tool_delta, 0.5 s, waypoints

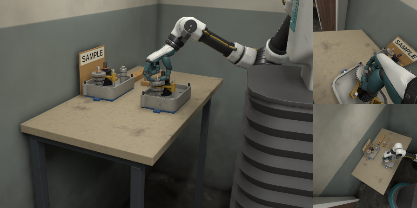R 16 369 1178, 3 98 -19, -99 1 -11, 8, tips 18 31 107, 18 62 109, 6 45 63, -10 43 56, -22 41 51. Base. Camera 1261, 1 36 93, 100 -4 0

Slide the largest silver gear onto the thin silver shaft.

R499499501500500501492t501520490i504479487m500500500r500500500l500500500 B500500500
